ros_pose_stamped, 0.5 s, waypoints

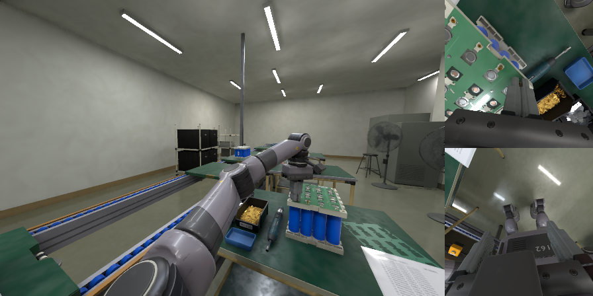R 341 20 359, 0 0 -100, 0 -100 0, 94. L 509 519 164, -1 1 -100, -98 18 1, 4. Camera 86 88 407, 30 95 -11, 95 -30 0
right_pose: {position: {x: 0.3407, y: 0.0202, z: 0.3589}, orientation: {x: -1.000, y: 0.000, z: 0.000, w: 0.001}}
right_gripper: {position: 0.0940}
left_pose: {position: {x: 0.5085, y: 0.5190, z: 0.1641}, orientation: {x: 0.642, y: -0.767, z: -0.006, w: 0.001}}
left_gripper: {position: 0.0042}

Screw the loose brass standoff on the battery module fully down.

right_pose: {position: {x: 0.3405, y: 0.0200, z: 0.3589}, orientation: {x: -1.000, y: 0.000, z: 0.000, w: 0.001}}
left_pose: {position: {x: 0.5087, y: 0.5189, z: 0.1651}, orientation: {x: 0.208, y: -0.978, z: -0.003, w: 0.004}}
left_gripper: {position: 0.0003}
